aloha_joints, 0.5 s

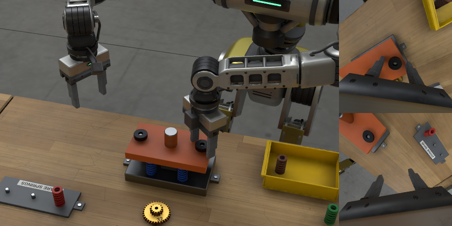R joints 91 56 -78 88 -90 103 147, 480 -327 200, 0 0 -100, 91 -42 0, 68. L joints 94 5 -99 79 -84 82 -141, 448 -41 116, 0 0 -100, 57 82 0, 58. Torso joints 386. Base. Camera 1308 252 972, -70 -31 -64, -40 92 -1
[1.648, 0.082, -1.727, 1.378, -1.467, 1.439, -2.462, 0.53, 1.581, 0.982, -1.359, 1.539, -1.573, 1.794, 2.560, 0.62, 0.386, 0.000, 0.000, 0.000]

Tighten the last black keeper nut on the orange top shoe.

[1.684, 0.072, -1.773, 1.371, -1.418, 1.407, -1.351, 0.53, 1.583, 0.981, -1.358, 1.538, -1.572, 1.797, 2.560, 0.62, 0.385, 0.000, 0.000, 0.000]
